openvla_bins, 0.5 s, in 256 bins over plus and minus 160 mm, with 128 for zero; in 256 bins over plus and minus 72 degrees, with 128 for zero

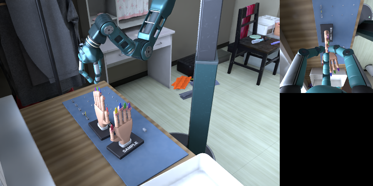R -193 -59 1054, 3 85 53, 100 -4 1, 14, tips 0 -15 153, 14 8 152, -12 7 152. Base. Camera 783, -4 -85 -53

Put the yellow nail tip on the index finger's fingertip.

86 167 202 128 139 134 24 128 128 128 128 128 128 128 128 128 128 128 128
